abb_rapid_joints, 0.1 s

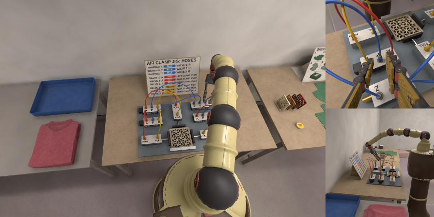R joints 31 83 1 43 0 100 -1, 554 -318 168, -62 38 -69, 51 86 1, 28. Torso joints 435. Base. Camera 48 166 1111, 49 -14 -86, -29 -96 0
MoveAbsJ [31.3,82.7,1.0,42.8,-0.1,99.6,-0.6], vmax, fine, tool0;
g_MoveTo 27.7;
Set_torso [435.1];
Set_base [0.0,0.0,0.0];

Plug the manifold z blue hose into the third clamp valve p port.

MoveAbsJ [32.2,76.5,0.7,45.7,1.1,99.7,0.8], vmax, fine, tool0;
